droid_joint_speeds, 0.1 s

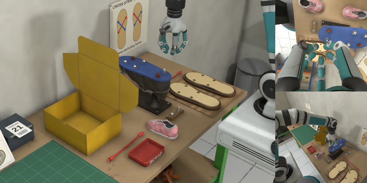R joints 7 13 105 0 62 38, 549 -58 1118, 0 0 -100, 72 -70 0, 32, tips 0 -24 146, 23 -7 146, 14 19 147, -14 19 147, -23 -8 147. Torso joints 722. Base. Camera -311 1224 1906, 52 -65 -55, -77 -64 3

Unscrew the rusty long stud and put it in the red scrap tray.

[-0.07, 0.05, 0.01, 0.00, -0.09, 0.59, 0.80, 0.000, 0.000, 0.000, 0.000, 0.000, 0.000, 0.000, 0.000, 0.000, 0.000, 0.000, 0.000, 0.000, 0.000, 0.000, 0.000, 0.000, 0.000, 0.00]
